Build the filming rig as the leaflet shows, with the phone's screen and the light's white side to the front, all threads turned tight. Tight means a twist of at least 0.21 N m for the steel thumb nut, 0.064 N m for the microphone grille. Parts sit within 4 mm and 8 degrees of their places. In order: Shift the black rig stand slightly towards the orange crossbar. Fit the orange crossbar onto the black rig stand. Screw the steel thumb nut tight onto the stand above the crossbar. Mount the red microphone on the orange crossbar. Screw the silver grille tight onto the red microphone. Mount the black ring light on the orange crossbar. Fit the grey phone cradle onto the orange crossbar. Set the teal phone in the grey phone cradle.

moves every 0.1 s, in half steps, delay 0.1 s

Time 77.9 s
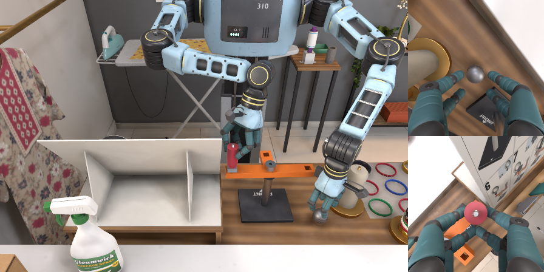C538 R519638408474594476432500574025t519479630i519520630m481505626r481495626e465582456 L582676388500600500428500431039t519528631i519472631m481473631r481527631e621589446

Rt500505499i500491498m500496498r500504498 L503544506
Rt500499500i500501500m500501500r500499500 L503552503
R497500503t500497500i500503500m500503500r500497500 L502550504
Rt500496500i500505500m500504500r500496500 L500542503t500495500i500506500m500506500r500495500
R497498503t500492500i500508500m500516503r500485503 Lt500489500i500512500m500512500r500489500
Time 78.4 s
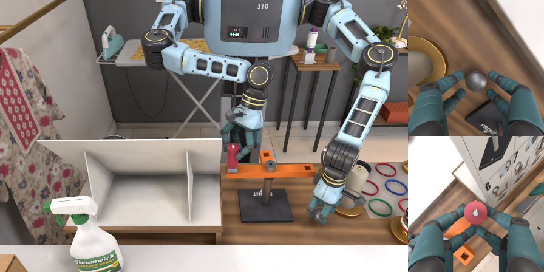C538 R519638408474594477432500574031t519476630i519523631m481508626r481492626e465582456 L582685389500600500428500431039t519527631i519472631m481473631r481527631e618594446

Ri500506500m500518504r500483504 Lt500496500i500503499m500503499r500497500
Rt500498500i500503500m500516503r500485503 L499502504t500497499i500507498m500507498r500494499
Rt500501501m500510502r500490502 Lt500495498i500510496m500511496r500490496
Lt500493498i500513496m500514496r500487496
R500494503 L499498501r500487496
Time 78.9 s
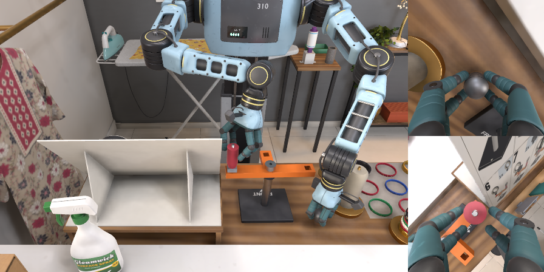C538 R519638408475594477432500574042t519471631i519529631m481527630r481474630e465582456 L582688389500600500428500430022t519520630i519481630m481481630r481520630e617595446

R505476507 Lt500494498i500510497
R511454515t500504500i500496500m500497500r500503500 Lt500496499i500507498m500508497r500490497
R518428522500502500500t500504499i500495499m500495499r500505499
R513414528500502497500t500503500i500497500m500497500r500502500e498456496
R468430535500508492500t500504499i500495499m500495499r500505499e452454508 Lm500509497
